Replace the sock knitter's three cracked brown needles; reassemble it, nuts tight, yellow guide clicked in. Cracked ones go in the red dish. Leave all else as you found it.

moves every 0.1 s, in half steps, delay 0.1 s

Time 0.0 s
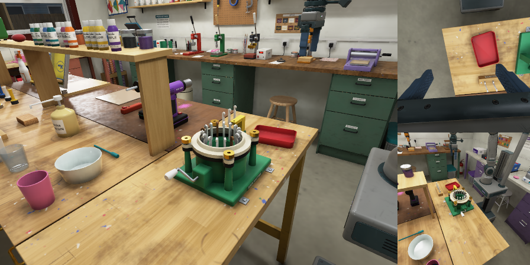C526 R595532469500600500436500423110e627463388

hold
B501500506
B504500520
B508500540
R496500500 B511501557
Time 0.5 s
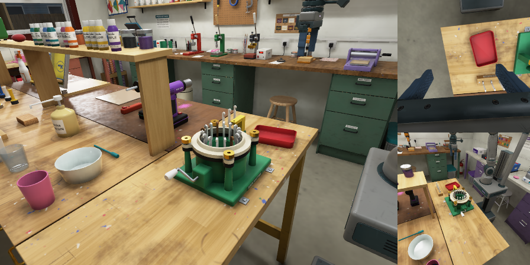C526 R591532468499600500438500421110e626463388

B512501566
B512501566
B511501557
B509500542
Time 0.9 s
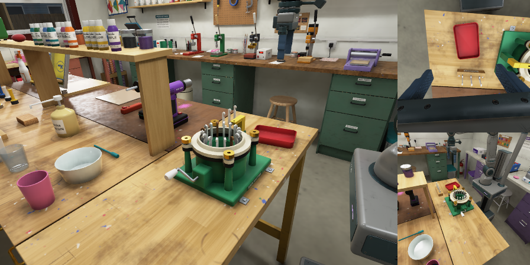C526 R571532460500600500451500413110e618463387

B505500521
R503500501
hold
R503500501
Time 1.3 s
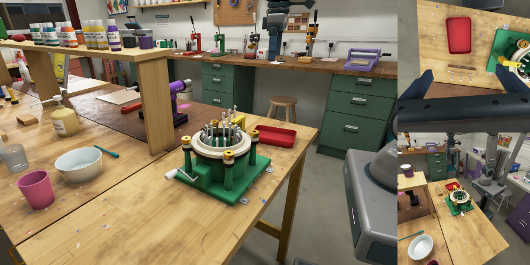C526 R562532456500600500459500409110e614463386

hold
hold
hold
hold
R492506492500490500495
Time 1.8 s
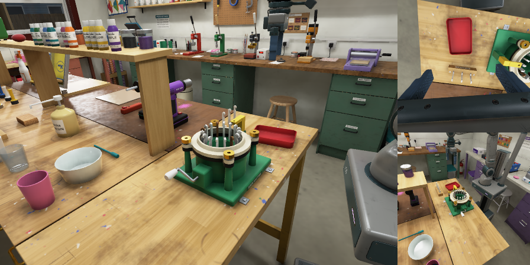C526 R563532456500600500458500409110e614463386

R479516483500474500480
R461532465500452500500
R444546452500430500482
R432556440500414500500
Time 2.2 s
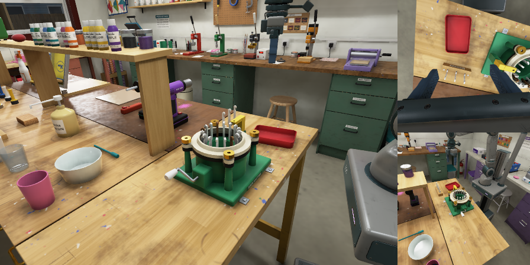C526 R560534454499600500469500405090e614463386

R426560436500406500482
R423562433500404500500
R423562433498404501487
R432564440498414501500
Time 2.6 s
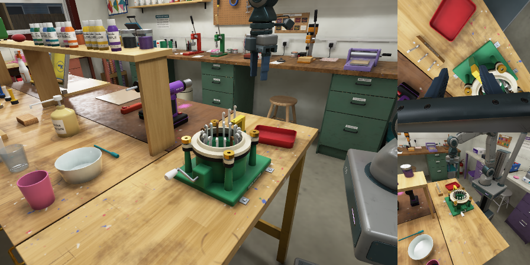C526 R544547440500600500537500407054e609464387

R443564451500428500500
R464558468500454500500
R485546485500478500500
R497526497
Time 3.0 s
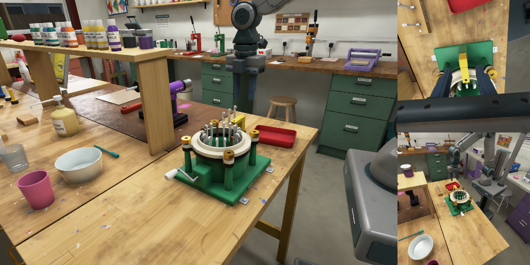C526 R533558431500600500576500435041e602466390

hold
R500500500
hold
hold
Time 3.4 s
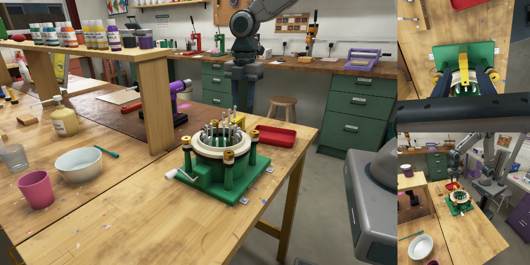C526 R532563430500600500579500438041e600467391

hold
R497514499
R497530497
R496542495
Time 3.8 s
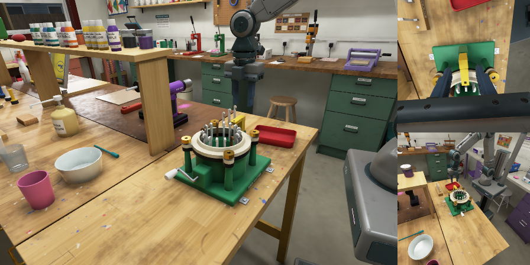C526 R532564430500600500579500438041e600467391

R496546495501500502500
R498546496
R500542500
R503536501
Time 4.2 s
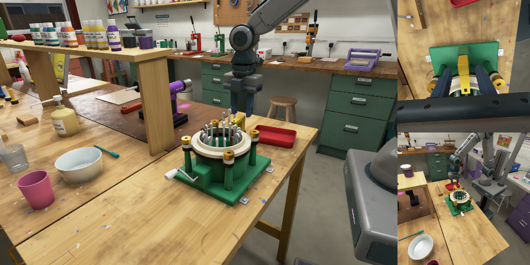C526 R531573429500600500579501438041e597468394

R500530500
R500518500
hold
hold
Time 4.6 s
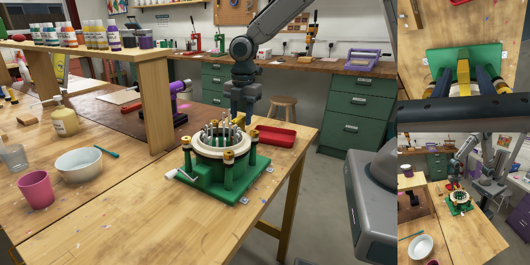C526 R531579429499600500579501438041e594470396

R500500500500500500460
R500500500
hold
hold
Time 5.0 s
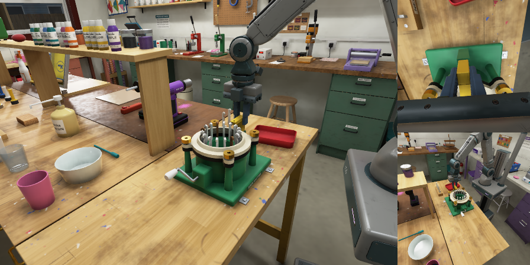C526 R531579429500600500579501438019e594470396

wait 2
R500488500
R500476500
R502466499
R500468500500502500500
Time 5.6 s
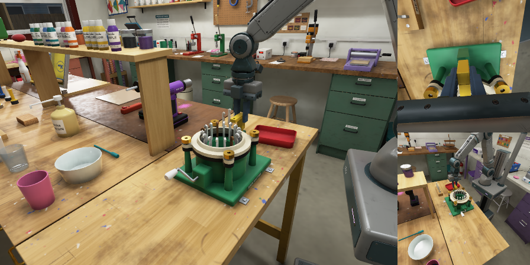C526 R531577429500600500579501438019e595469395

R500474500500514500500
R498482501500532500500
R500494500500566500500
R500502500500596500500
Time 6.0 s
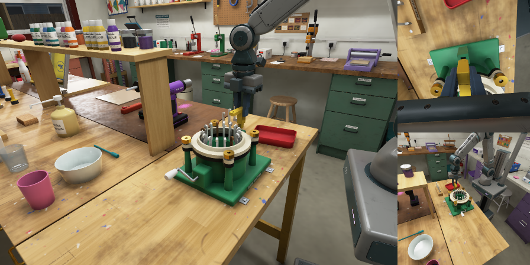C526 R531571429500600500568501427019e597468393

R500504500500614500500
R500504500500620500500
R500504500500622500500
R500504500500616500500
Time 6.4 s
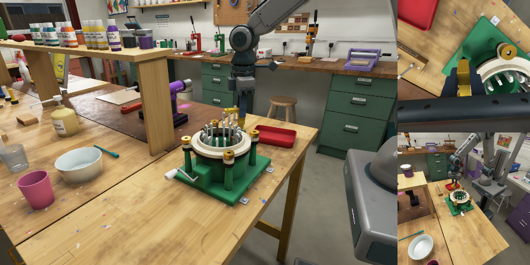C526 R531572429499600500496500400019e596468391

R500504500500594500500
R500502500500568500500
R501502502500536500500
hold
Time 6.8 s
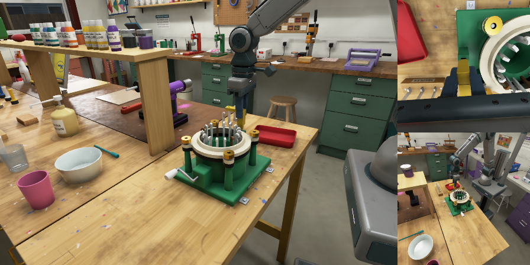C526 R531573429500600500443500418019e594468389

R500500500500502500500
hold
hold
hold
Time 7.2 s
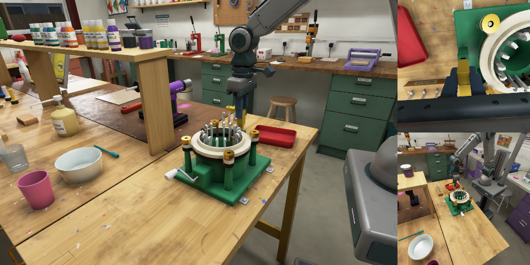C526 R531573429500600500438500421019e594468389

R501502502
R500506500
R500510500
R500512500
R500512500
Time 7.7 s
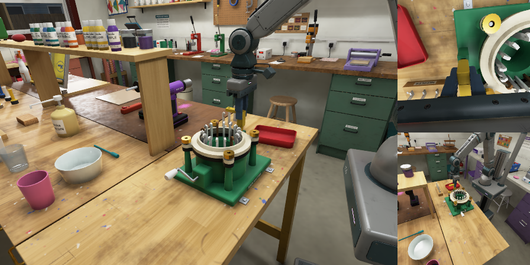C526 R531574429500600500439500421019e593468389

R500508500
hold
hold
R500510500
R500520500500500500517
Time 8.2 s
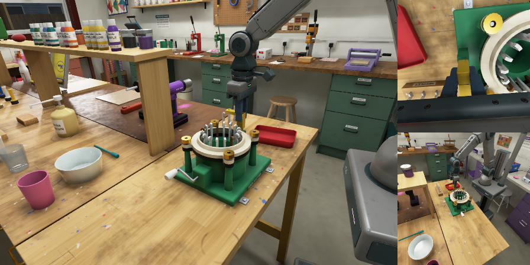C526 R531576429500600500439500421019e593469390

R500518500
hold
hold
R500496500
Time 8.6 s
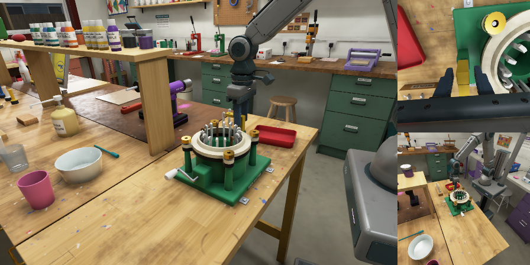C526 R531579429500600500439500421036e591470391

R500480500
R500460500500502500500
R501440497500512500500
R503434492500530500500
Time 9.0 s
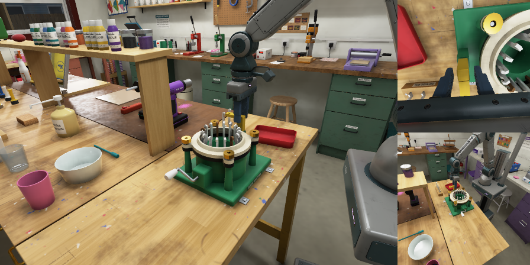C526 R531576429500600500439500421036e593469390

R505452482500566500500
R508480474500598500500
R511500469500618500500
R510502467500624500500
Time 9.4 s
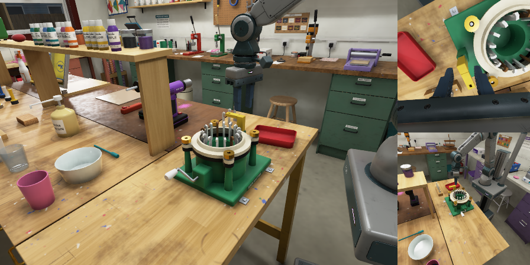C526 R532565426499600500412500453036e598466385

R512502467500626500500
R512502467500628500500
R512504467500628500500
R510502467500626500500
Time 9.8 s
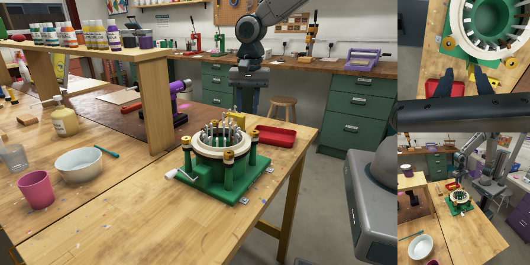C526 R534566419500600500407500537036e601465381

R510504467500626500500
R510504467500626500500
R512508467500622500500
R511514471500612500500
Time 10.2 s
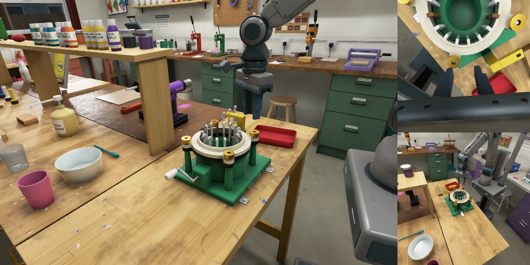C526 R536567413500600500469500595036e603464378

R507528482500578500500
R502538490500540500500
R500528496500514500500
R501512497
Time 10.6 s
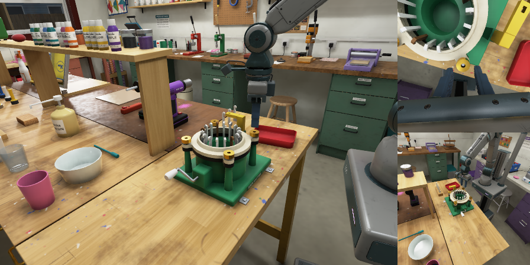C526 R537572408500600500525500597036e603464377

hold
hold
hold
R498512501
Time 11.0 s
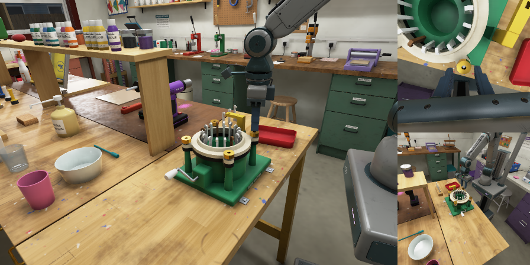C526 R538573408500600500527500596036e602464377

R500526500
R500534500
R500530500
R503518501
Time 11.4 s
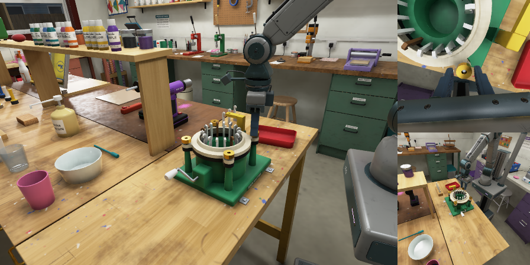C526 R537578408500600500527500596036e599465377

R501508502
hold
R500500500500500500464
hold
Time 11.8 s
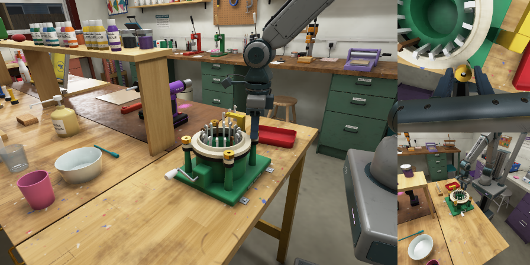C526 R538580408500600500527500596036e598466378

hold
hold
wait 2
R500500500500454500500
R500500500500408500500
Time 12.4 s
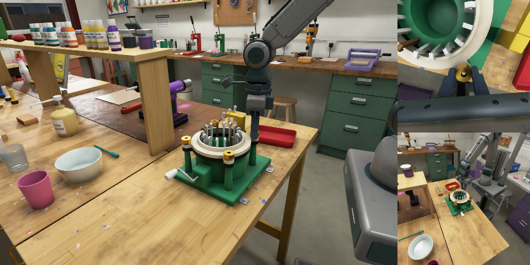C526 R538580408500600500525500597026e598465378

R500500500500382500500
R500500500500380500500
R500500500500380500500
R500500500500382500500
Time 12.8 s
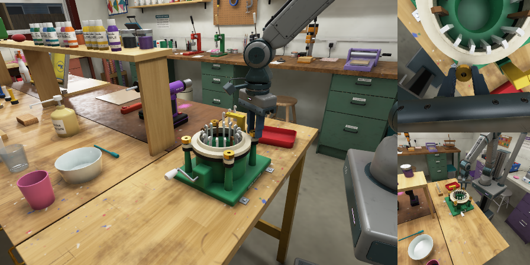C526 R538580408500600500457500590026e598465379

R500500500500382500500
R500500500500380500500
R500500500500380500500
R500500500500380500500
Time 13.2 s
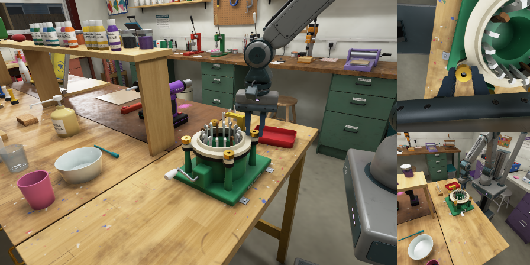C526 R537580408499600500402499519026e599465381

R500500500500380500500
R500500500500380500500
R500498500500382500500
R500498500500382500500
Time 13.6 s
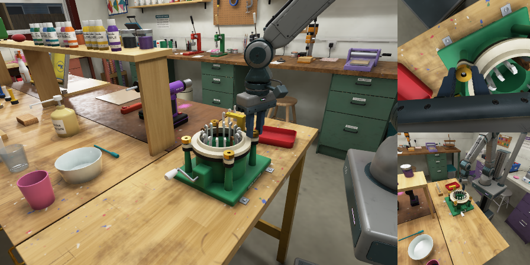C526 R537580408499600500420500440026e600465382

R500498500500380500500
R502498499500380500500
R502498499500380500500
R502498499500380500500
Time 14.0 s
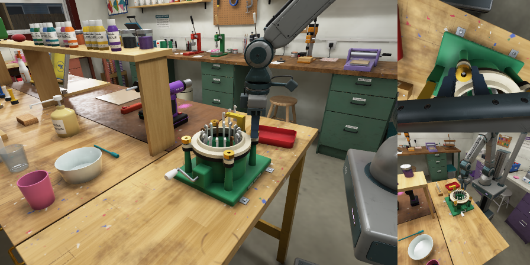C526 R537580408499600500490500401026e601465384

R500498500500380500500
R500498500500382500500
R500498500500382500500
R500498500500380500500
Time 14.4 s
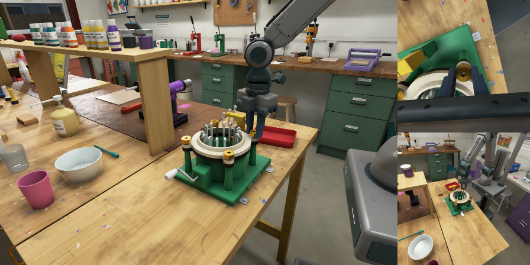C526 R537580408499600500566501425026e601465385

R500498500500380500500
R500498500500380500500
R500498500500380500500
R500498500500388500500
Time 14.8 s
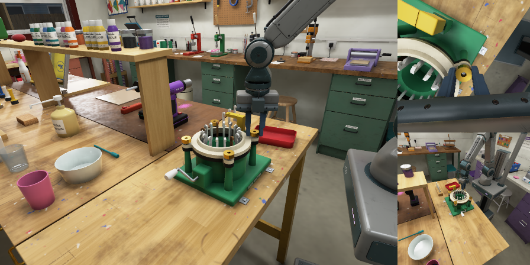C526 R538580408500600500600500499026e602465387

R500498500500428500500
R500498500500470500500
hold
hold
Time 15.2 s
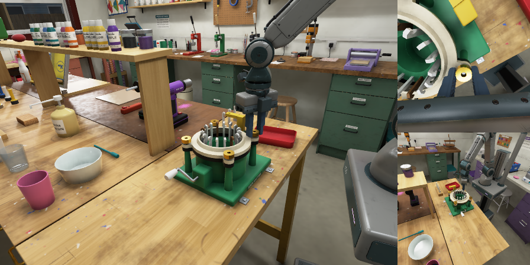C526 R538580408500600500591500541026e603466388

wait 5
R500496500500500500510
hold
hold
hold
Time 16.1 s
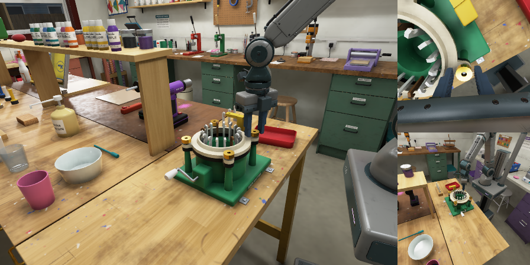C526 R537579408500600500591500541036e603465388

R500502500500524500500
R500502500500568500500
R500500500500604500500
R500500500500618500500
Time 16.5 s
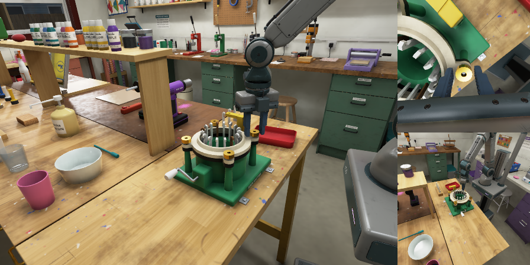C526 R537579408499600500599501512036e602465388

R500500500500620500500
R500500500500618500500
R500500500500618500500
R500500500500618500500
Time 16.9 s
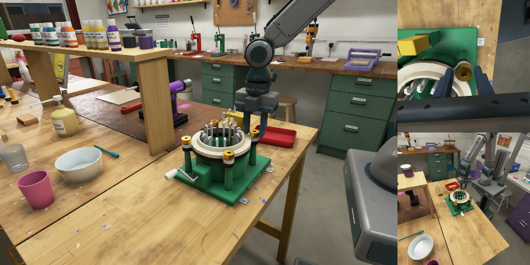C526 R537579408499600500576501435036e602465386

R500500500500620500500
R500498500500620500500
R500498500500618500500
R500500500500618500500
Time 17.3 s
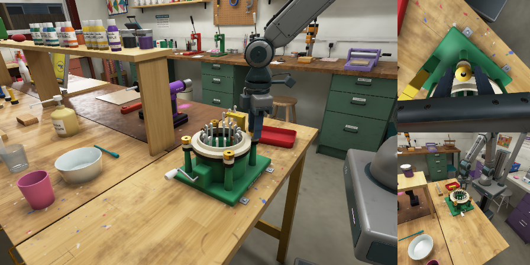C526 R537579408499600500503500400036e601465384

R500500500500618500500
R500500500500620500500
R501500502500620500500
R500500500500618500500
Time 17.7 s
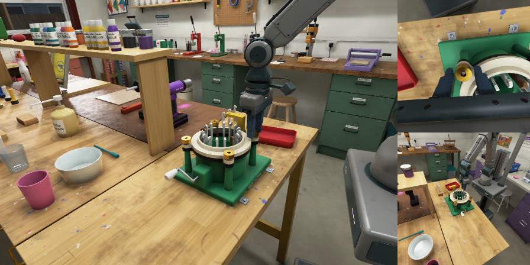C526 R537579408499600501429500430036e601465382

R500500500500618500500
R500500500500618500500
R500500500500620500500
R500500500500618500500
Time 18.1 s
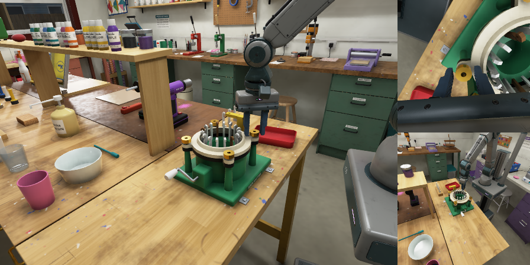C526 R537579408500600500400500505036e600465381

R500500500500618500500
R500500500500618500500
R500500500500604500500
R500500500500576500500
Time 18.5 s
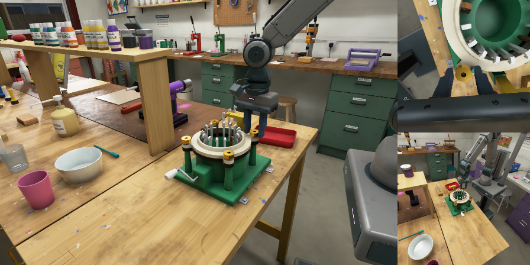C526 R537579408500600500435500576036e599465379

R502500499500546500464
R500500500500520500500
R500500500
hold
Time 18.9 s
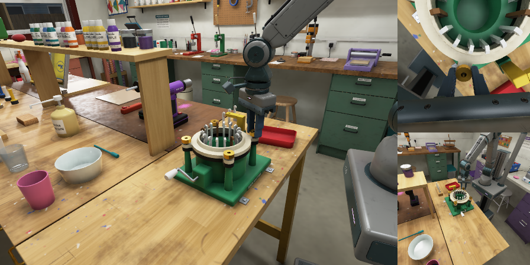C526 R537579408500600500460500591026e598465379

R500500500500474500500
R500500500500428500500
R500500500500392500500
R500500500500378500500
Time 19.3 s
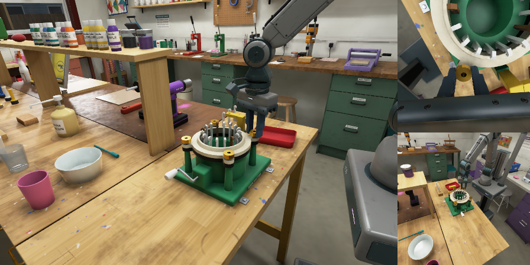C526 R537579408500600500441500581026e599465379

R500500500500378500500
R500500500500378500500
R500500500500378500500
R500500500500376500500
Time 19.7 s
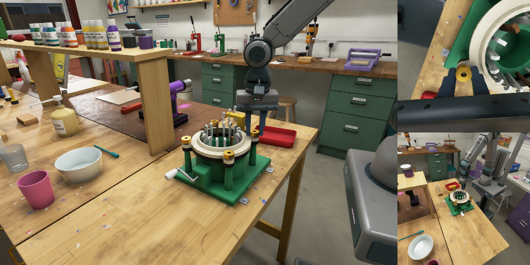C526 R537579408500600501400500499026e600465381

R500500500500376500500
R500500500498376501500
R498500501500378500500
R498500501500378500500
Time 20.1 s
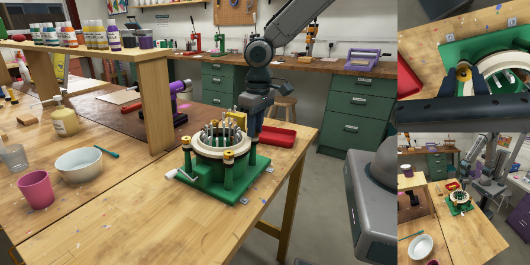C526 R538579408499600500435500424026e600465382

R498500501500376500500
R498500501500376500500
R498500501500376500500
R498500501500378500500
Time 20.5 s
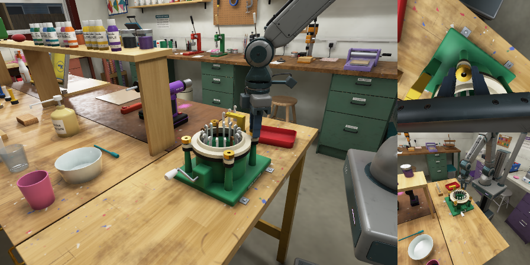C526 R538579408499600500515501401026e601465384

R498500501500378500500
R500500500499376498500
R500500500499376498500
R500500500500376500500
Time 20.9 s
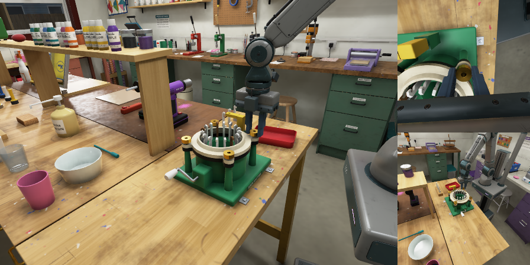C526 R538579408499600500585501447026e602465385

R500500500500378500500
R500500500499378498500
R500500500499402498500
R500500500500448500500
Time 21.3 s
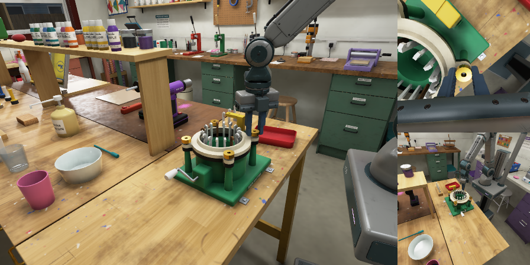C526 R537579408500600500596500528026e602465387

R500500500500484500500
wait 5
R500502500
hold
hold
R500502500500500500510
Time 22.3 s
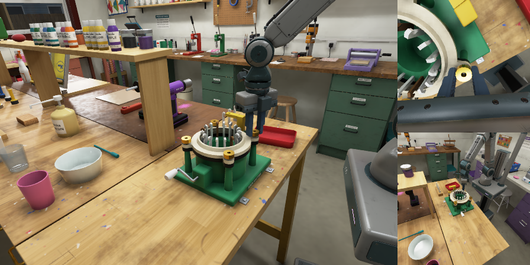C526 R537579408500600500591500541026e602465388

hold
hold
hold
R500500500500526500500
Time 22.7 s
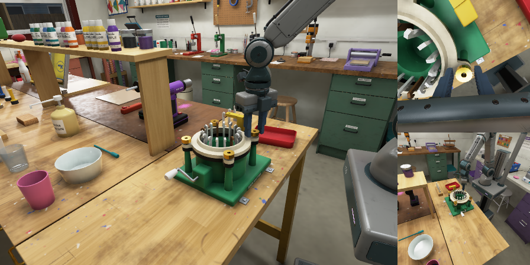C526 R537579408500600500591500541036e602465388

R500500500500570500500
R500500500500604500500
R500500500500616500500
R500500500500618500500
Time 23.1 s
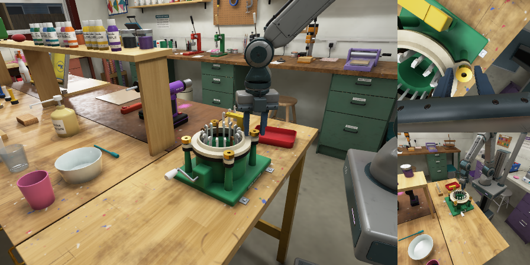C526 R537579408500600500600500502036e602465387

R500498500500618500500
R500498500500620500500
R500500500500620500500
R500500500500618500500
